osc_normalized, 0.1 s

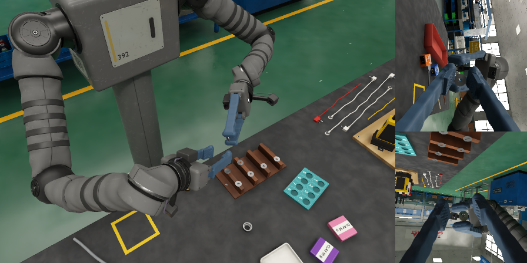R 500 -19 1032, -18 85 -49, -91 -33 -25, 36. L 482 40 1046, 60 -80 -3, -20 -18 96, 18. Camera 798 -317 1600, -52 41 -75, 61 79 0

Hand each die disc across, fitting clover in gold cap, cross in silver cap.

[-0.011, 0.007, 0.006, 0.000, 0.000, -0.042, 0.42, 0.000, 0.000, 0.000, 0.000, 0.000, 0.000, 0.78]
